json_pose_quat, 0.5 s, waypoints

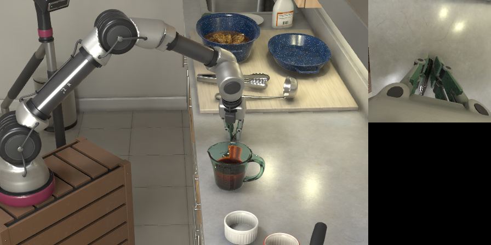R 585 541 937, -15 33 -93, 88 47 2, 16. Camera 1689 -877 1967, -60 64 -49, 73 68 0
{"arm": {"position": [0.585, 0.541, 0.937], "rotation": [0.149, -0.506, -0.843, -0.104], "gripper": 0.016}}

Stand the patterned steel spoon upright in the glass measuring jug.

{"arm": {"position": [0.620, 0.509, 1.092], "rotation": [0.275, -0.601, -0.707, -0.250], "gripper": 0.000}}
